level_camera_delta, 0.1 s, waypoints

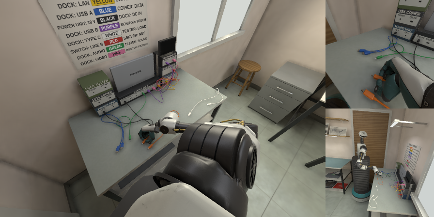R -102 697 350, -26 87 -43, -85 0 52, 1, tips 18 34 106, 19 57 107, 6 43 73, -10 40 65, -21 39 59. Base. Head -56 48. Camera 1496, 1 75 66, 100 -1 0

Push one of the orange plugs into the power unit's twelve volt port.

R500500500500500500499t502519489i503483488m500500498r500500497l501500498 B500500500 E502500
